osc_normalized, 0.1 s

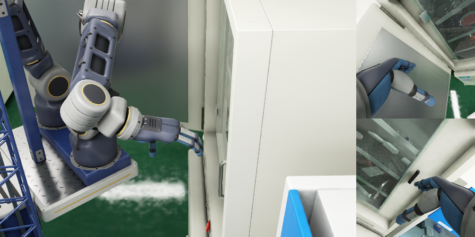R 177 -584 1388, 38 -1 -92, 69 -66 30, 81, tips 13 -11 103, 20 85 106, 3 89 105, -11 90 102. L 459 -43 1534, 0 0 -100, -100 0 0, 81, tips 13 10 103, 18 -89 104, 3 -89 105, -11 -90 102. Camera -247 -1141 1952, 50 65 -57, 78 -62 -2

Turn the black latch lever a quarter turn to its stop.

[0.000, 0.000, 0.000, 0.000, 0.000, 0.000, -1.00, 0.000, 0.000, 0.000, 0.000, 0.000, 0.000, 0.000, 0.000, 0.000, 0.000, 0.000, 0.000, 0.000, 0.001, 0.000, 0.000, 0.000, 0.000, -1.00, 0.000, 0.000, 0.000, 0.000, 0.000, 0.000, 0.000, 0.000, 0.000, 0.000, 0.000, 0.000]
